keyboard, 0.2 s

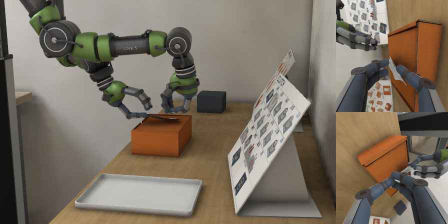R 9 342 1487, -33 79 52, -74 -56 38, 0, tips 0 -3 143, 12 7 146, -12 4 147. L -78 360 1565, 86 43 -29, -37 90 24, 15, tips 0 18 146, 12 -15 147, -12 -15 147. Base. Camera 1367, 0 23 97, 100 1 0

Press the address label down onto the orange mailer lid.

L> a2 r2 s1 i5 e5 x2 thumb 0 -1 0
